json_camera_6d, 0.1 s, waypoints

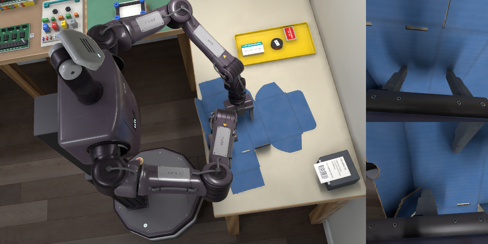R 167 98 1614, 13 38 92, 96 -28 -3, 0. L 246 -4 1655, 22 69 69, 96 -28 -3, 80. Base. Camera 1561, -14 -38 -91
{"right": {"position": [0.167, 0.098, 1.614], "rotation": [-0.244, -0.883, 0.402, 0.960, -0.277, -0.027], "gripper": 0.000}, "left": {"position": [0.246, -0.004, 1.655], "rotation": [-0.176, -0.670, 0.721, 0.960, -0.280, -0.025], "gripper": 0.080}, "base": [0.000, 0.000, 0.000]}

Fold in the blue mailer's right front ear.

{"right": {"position": [0.184, 0.083, 1.614], "rotation": [-0.256, -0.916, 0.308, 0.961, -0.277, -0.026], "gripper": 0.000}, "left": {"position": [0.246, 0.000, 1.665], "rotation": [-0.176, -0.675, 0.717, 0.960, -0.279, -0.027], "gripper": 0.080}, "base": [0.000, 0.000, 0.000]}
